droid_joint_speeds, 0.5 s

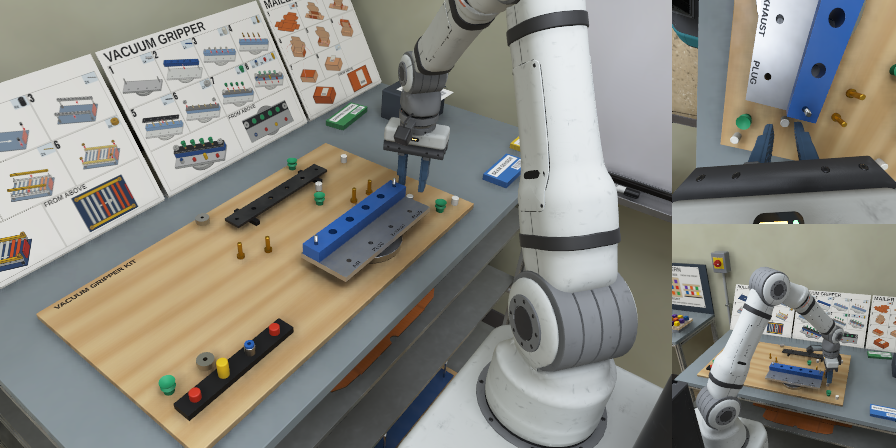R joints 36 26 111 0 43 34, 454 -290 57, 0 0 -100, 94 34 0, 28. Torso joints 435. Base. Camera -35 549 680, 50 -62 -60, -78 -63 1

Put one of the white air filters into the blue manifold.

[0.00, 0.04, 0.00, 0.01, -0.04, -0.03, 0.75, 0.000, 0.000, 0.000, 0.000]
